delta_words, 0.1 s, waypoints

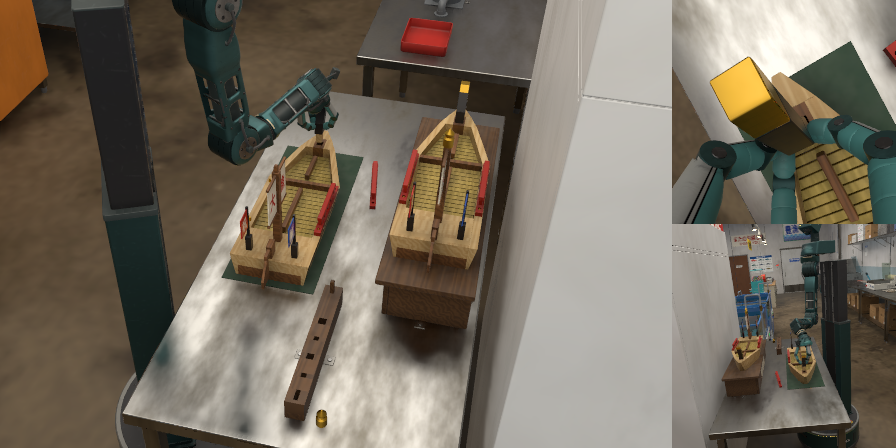R -28 1158 1811, 8 94 34, 30 30 -91, 11, tips 0 -5 151, 25 15 151, -5 3 151. Base. Camera 1294, 2 64 77, 100 -2 0

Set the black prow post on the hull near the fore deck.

R right 1 away 2 tipaway 0 open 17t500527479i464479476m533481467 B501500500
